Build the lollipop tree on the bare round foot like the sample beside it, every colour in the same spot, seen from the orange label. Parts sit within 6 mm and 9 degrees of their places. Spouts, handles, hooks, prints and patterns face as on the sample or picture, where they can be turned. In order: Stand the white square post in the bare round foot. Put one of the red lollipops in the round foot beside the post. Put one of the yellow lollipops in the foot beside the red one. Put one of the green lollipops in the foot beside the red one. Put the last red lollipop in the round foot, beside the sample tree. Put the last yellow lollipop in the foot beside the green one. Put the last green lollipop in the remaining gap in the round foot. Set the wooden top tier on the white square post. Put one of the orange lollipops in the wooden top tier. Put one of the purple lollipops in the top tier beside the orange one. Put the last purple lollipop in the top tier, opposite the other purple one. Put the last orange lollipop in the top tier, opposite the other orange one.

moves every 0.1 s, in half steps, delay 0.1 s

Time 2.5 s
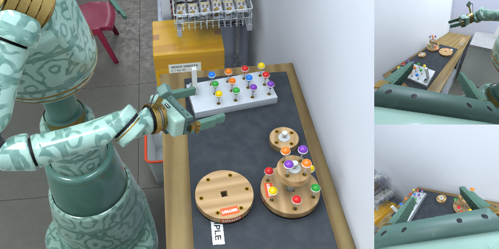C548 R503696440582525552555494417110e388677392 L454699551554535423416522451110e362660622

hold
B501504505
B503514519
B506528537
B508538551
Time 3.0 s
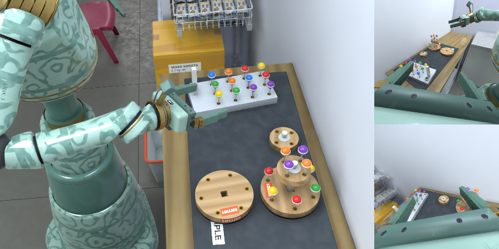C548 R505696451579525557560495420110e393676398 L450699558558535426418522447110e354660626

B508544558
R498498505 B508543556
B507537549
B505526534
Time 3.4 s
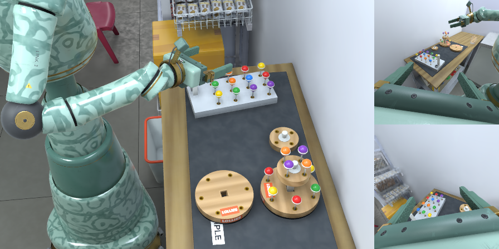C548 R507696490569525568572494431110e405677418 L436699588569535436428522434110e331660636

B502512516
hold
hold
hold
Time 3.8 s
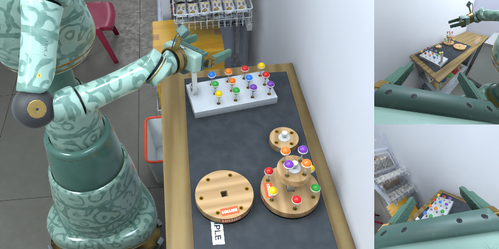C548 R507696495567525570574494432110e407677421 L433699591571535439430522432110e326660638

hold
hold
R500502500 L498502501
R501512497e505506493 L501512497e501512502
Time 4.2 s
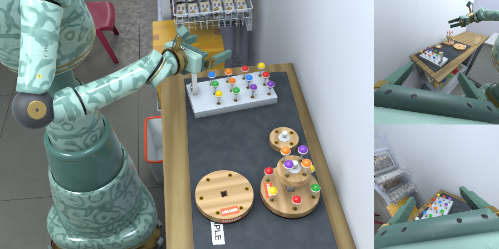C548 R507696496567525570574494432110e407677421 L433699591571535438430522432110e326660638

R501528497e508516489 L501526497e502526504
R500540500e510526488 L500540500e502538504
R499550503e511530487 L499550503e503544501
R498554501e511532490 L501554502e502548499
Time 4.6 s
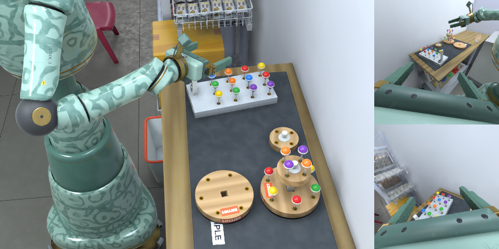C548 R507705496567525570574494433110e409681418 L433708591571535438430522432110e327668638

R500546500e507532492 L502546499e503544501
R499540498e504534495 L499540498e501540502
R500538500e503536496 L498538501e500536504
R500540500e504536495 L498542501e502538504
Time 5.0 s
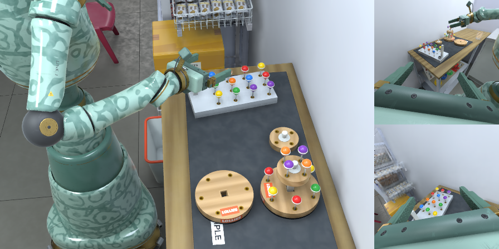C548 R507714496567525570573494432110e410689417 L433717591571535438430522432110e327677638

R500542500e506534495 L500542500e502540504
R500542500e506534495 L502540499e502540504
R500540500e504534495 L500540500e502540504
R500534500e501534497 L500534500e501534506
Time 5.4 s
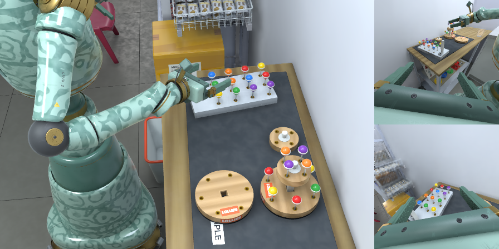C548 R507723496567525570574494433110e412696416 L433726591571535439430522432110e327685639

R500522500e497530499 L500522500e500524509
hold
hold
hold
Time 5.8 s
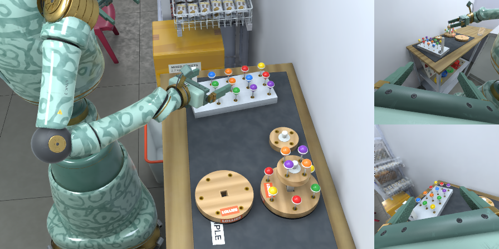C548 R507726496567525570574494433110e411700416 L433729591571535439430522432110e327688640

R500500500
hold
hold
R497500506499498498500
R494500519495492496500
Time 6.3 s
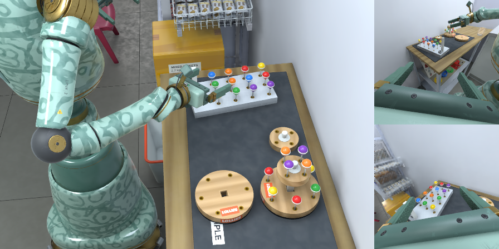C548 R507726496567525570574494433110e411700416 L433729591571535438430522432110e327688640

R491502539490484489500e517512507
R485502557487476484500e523522515
R478500575484470479500e532526517
R470496590481462472500e541528519
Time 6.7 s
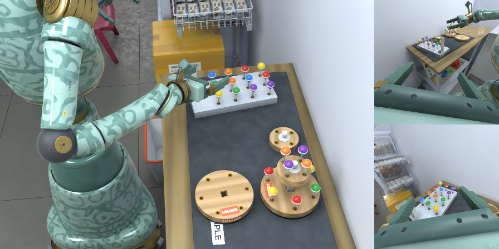C548 R505726505559525577581482444110e416704419 L433729591571535438430522432110e327689640

R462494601478454462500e550528523
R452492608476448454500e558530529
R442488614475442443500e567528533
R431486615475434434500e576526537
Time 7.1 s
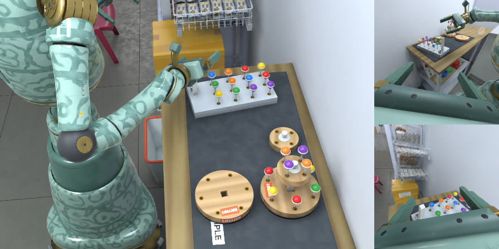C548 R496725527538524589584450478110e428711425 L433729591571535439430522432110e327689640

R421486609475430425500e582520541
R414488599475424416500e587512542
R410492587478420406500e592504547
R410500569481414399500e595496548
